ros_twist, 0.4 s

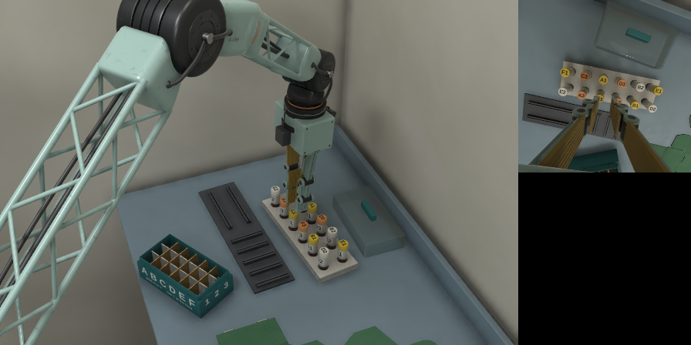R 581 -736 122, -3 8 -100, -99 -15 2, 27. Base. Camera -511 -268 1165, 73 -25 -63, -35 -94 -3

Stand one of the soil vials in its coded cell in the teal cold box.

twist: {linear: {x: 0.034, y: -0.088, z: -0.039}, angular: {x: -0.13, y: -0.03, z: -0.12}}
gripper: {position: 0.027}
cmd_vel: {linear: {x: 0.000, y: 0.000}, angular: {z: 0.000}}
